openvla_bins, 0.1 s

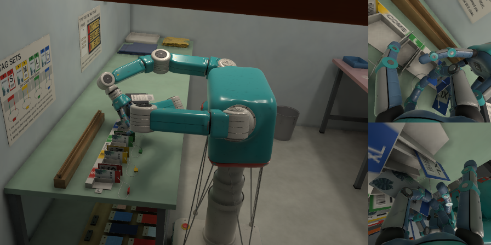R -226 -11 1538, 57 81 13, 80 -52 -30, 0, tips 0 -6 111, 84 0 118, 0 6 110, -75 0 122. L -230 12 1500, -89 39 25, -46 -80 -38, 2, tips 0 8 111, 75 0 122, 0 -8 111, -75 0 122. Base. Camera 788, 8 -88 -46

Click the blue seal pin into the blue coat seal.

128 128 128 128 128 128 0 128 131 125 129 128 127 128 124 124 126 128 128 127 127 128 130 127 132 0 128 125 125 130 128 127 128 132 124 126 128 128 128 128 128
